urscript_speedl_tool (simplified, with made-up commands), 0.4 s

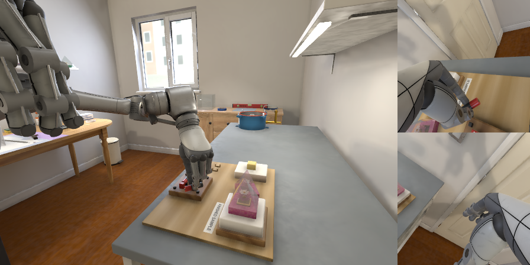R -171 25 185, 0 100 0, 91 0 -42, 104, tips 9 -10 133, 25 112 135, 7 113 135, -11 113 131. L -21 259 445, 0 100 0, -43 0 90, 1, tips 16 -37 134, 17 -61 135, 7 -48 69, -11 -45 61. Camera 328, -1 27 96, 100 3 0

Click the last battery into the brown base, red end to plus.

right: speedl(in_tool([0.000, 0.000, 0.000, 0.00, 0.00, 0.00]), a=5)
right: rq_move(0)
right: set_thumb([0.000, 0.000, 0.000])
right: set_index([0.000, 0.000, 0.000])
right: set_middle([0.000, 0.000, 0.000])
right: set_ring([0.000, 0.000, 0.000])
left: speedl(in_tool([-0.060, 0.090, 0.000, -0.01, 0.00, -1.16]), a=5)
left: rq_move(255)
left: set_thumb([0.000, 0.000, 0.000])
left: set_index([0.000, 0.000, 0.000])
left: set_middle([0.000, -0.003, -0.003])
left: set_ring([0.000, -0.003, -0.002])
